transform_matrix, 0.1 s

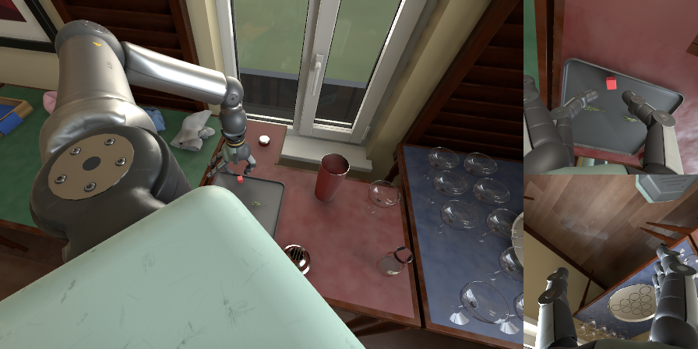R 424 -540 1083, 0 0 -100, 0 100 0, 126, tips 0 -75 145, 23 74 147, 0 74 147, -23 74 147. L 356 518 804, -1 0 -100, 80 -60 -1, 34, tips 0 26 145, 23 -102 129, 0 -25 146, -23 -100 131. Base. Head 52 53. Camera 99 58 1482, 37 47 -80, 79 -62 0
right matrix: -1.000 0.000 -0.002 0.424 0.000 1.000 0.001 -0.540 0.002 0.001 -1.000 1.083; gripper: 0.126; thumb: 0.000 -0.075 0.145; index: 0.023 0.074 0.147; middle: 0.000 0.074 0.147; ring: -0.023 0.074 0.147
left matrix: 0.598 0.802 -0.006 0.356 0.802 -0.598 0.001 0.518 -0.002 -0.005 -1.000 0.804; gripper: 0.034; thumb: 0.000 0.026 0.145; index: 0.023 -0.102 0.129; middle: 0.000 -0.025 0.146; ring: -0.023 -0.100 0.131
base: 0.000 0.000 0.000
head: 0.905 0.929

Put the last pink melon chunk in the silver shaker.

right matrix: -1.000 0.000 -0.001 0.424 0.000 1.000 0.001 -0.540 0.001 0.001 -1.000 1.083
left matrix: 0.509 0.861 -0.007 0.356 0.861 -0.509 0.000 0.517 -0.003 -0.006 -1.000 0.784; gripper: 0.025; thumb: 0.000 0.020 0.145; index: 0.023 -0.103 0.129; middle: 0.000 -0.021 0.146; ring: -0.023 -0.102 0.129
